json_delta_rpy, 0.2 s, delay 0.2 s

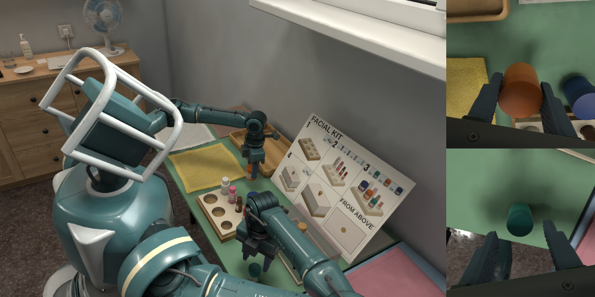R 301 -194 81, 0 0 -100, 34 -94 0, 51. L 535 106 78, 0 0 -100, -41 -91 0, 42. Base. Camera -69 -556 823, 47 66 -59, 82 -58 1

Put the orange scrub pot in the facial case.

{"left": {"position": {"x": -25.0, "y": -6.7, "z": 20.6}, "rotation": {"roll": -0.1, "pitch": -0.2, "yaw": 2.4}, "grip": 0.34}}
